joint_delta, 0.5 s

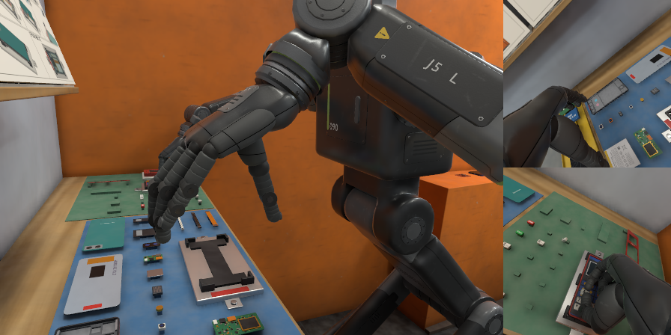R joints 64 88 -76 108 82 -43 28, 418 -413 32, -12 22 -97, 99 -3 -13, 0, tips 17 35 106, 19 55 108, 7 45 63, -11 42 56, -22 42 51. L joints 46 64 -19 126 61 -95 40, 431 318 187, 0 0 -100, -100 0 0, 96, tips 15 12 123, 21 -106 124, 4 -106 125, -13 -107 122, -28 -104 102. Torso joints 266. Base. Camera 503 635 316, -30 -93 -23, -95 30 3

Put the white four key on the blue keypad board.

R489499492524411512575501t500504498i501496498m500500500r500500500l501500500 B500500500
